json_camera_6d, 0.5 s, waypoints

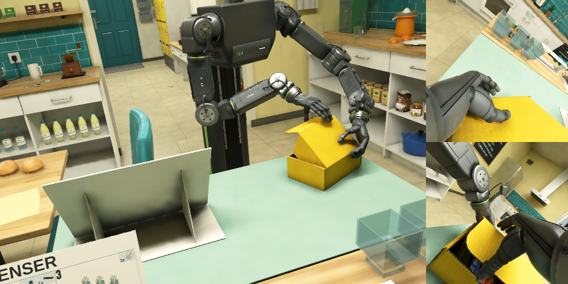R 382 -77 1275, 37 92 10, 62 -16 -77, 81, tips 13 -15 102, 17 89 104, 4 89 106, -11 90 102, -24 88 86. L 454 14 1193, -80 57 -17, -58 -67 46, 43, tips 15 -12 105, 17 -67 105, 4 -68 105, -11 -76 102, -23 -72 91. Base. Camera 636, -11 -92 -39
{"right": {"position": [0.382, -0.077, 1.275], "rotation": [0.694, -0.346, 0.632, 0.620, -0.160, -0.768], "gripper": 0.081, "thumb": [0.013, -0.015, 0.102], "index": [0.017, 0.089, 0.104], "middle": [0.004, 0.089, 0.106], "ring": [-0.011, 0.090, 0.102], "little": [-0.024, 0.088, 0.086]}, "left": {"position": [0.454, 0.014, 1.193], "rotation": [-0.145, -0.467, -0.873, -0.582, -0.673, 0.456], "gripper": 0.043, "thumb": [0.015, -0.012, 0.105], "index": [0.017, -0.067, 0.105], "middle": [0.004, -0.068, 0.105], "ring": [-0.011, -0.076, 0.102], "little": [-0.023, -0.072, 0.091]}, "base": [0.000, 0.000, 0.000]}

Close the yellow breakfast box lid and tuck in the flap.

{"right": {"position": [0.394, -0.053, 1.272], "rotation": [0.689, -0.352, 0.633, 0.523, -0.364, -0.771], "gripper": 0.072, "thumb": [0.012, -0.006, 0.104], "index": [0.017, 0.089, 0.104], "middle": [0.004, 0.090, 0.106], "ring": [-0.011, 0.090, 0.102], "little": [-0.024, 0.088, 0.086]}, "left": {"position": [0.454, 0.015, 1.193], "rotation": [-0.145, -0.466, -0.873, -0.583, -0.673, 0.456], "gripper": 0.043, "thumb": [0.012, -0.011, 0.105], "index": [0.017, -0.067, 0.105], "middle": [0.004, -0.068, 0.105], "ring": [-0.011, -0.076, 0.102], "little": [-0.023, -0.071, 0.092]}, "base": [0.000, 0.000, 0.000]}
